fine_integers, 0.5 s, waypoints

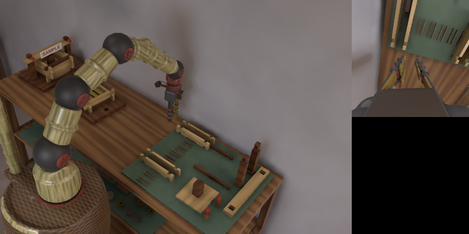R 698 6 919, -1 1 -100, -95 -30 1, 28. Base. Camera -428 -868 2161, 60 45 -66, 64 -77 5
69779,633,91930,25292,-18620,-164,2759,0,0,0

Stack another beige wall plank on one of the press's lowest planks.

72922,-11323,89881,22234,-22183,-20,2761,-2,4,0
